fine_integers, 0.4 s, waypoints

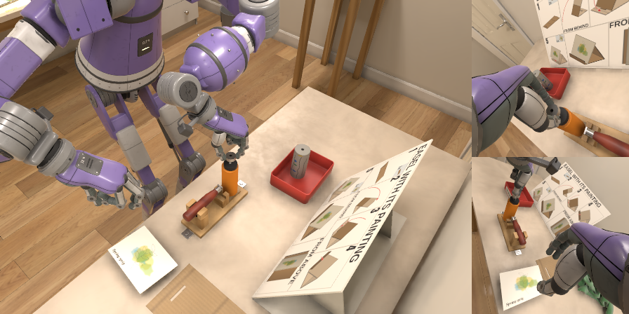R 439 -370 221, 0 0 -100, 72 70 0, 51, tips 15 14 124, 24 80 125, 7 80 125, -10 40 66. L 474 -85 159, 0 1 -100, -59 -81 -1, 10, tips 15 -28 125, 15 -62 125, 6 -45 63, -11 -43 56. Base. Camera 887 -520 803, -46 50 -74, 72 69 2
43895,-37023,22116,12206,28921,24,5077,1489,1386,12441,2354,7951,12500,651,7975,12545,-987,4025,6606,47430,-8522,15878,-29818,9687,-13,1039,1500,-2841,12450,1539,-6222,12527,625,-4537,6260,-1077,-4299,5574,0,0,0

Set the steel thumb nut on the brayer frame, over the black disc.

43891,-37025,22117,12207,28921,24,5031,1495,1395,12442,2354,7956,12498,648,7980,12541,-989,4026,6545,47416,-8545,14948,-29822,9698,-24,0,1612,-4225,12092,1665,-5043,12216,619,-4459,6328,-1080,-4302,5567,1,2,0
